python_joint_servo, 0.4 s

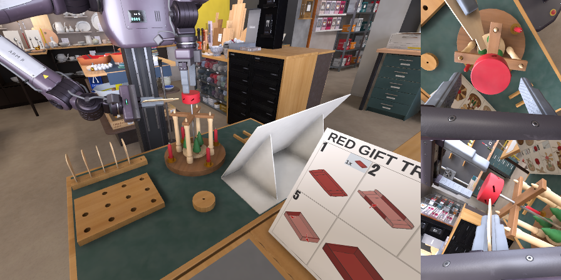R joints 59 68 -113 110 14 40 -76, 370 -77 254, 12 99 -10, 56 -15 -82, 2. L joints 108 18 -110 110 -70 11 -131, 404 26 298, 0 0 -100, -74 67 0, 84. Torso joints 885. Base. Camera 1029 -287 483, -73 46 -50, 54 84 -3
right.servo_j([1.034, 1.185, -1.977, 1.911, 0.243, 0.706, -1.335])
right.gripper.move(0.002)
left.servo_j([1.891, 0.307, -1.923, 1.914, -1.230, 0.198, -2.288])
left.gripper.move(0.084)
torso.move(0.885)
base.move(0.000, 0.000, 0.000)

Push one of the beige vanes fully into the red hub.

right.servo_j([1.035, 1.186, -1.978, 1.914, 0.243, 0.705, -1.336])
right.gripper.move(0.000)
left.servo_j([1.850, 0.295, -1.949, 1.893, -1.208, 0.158, -2.273])
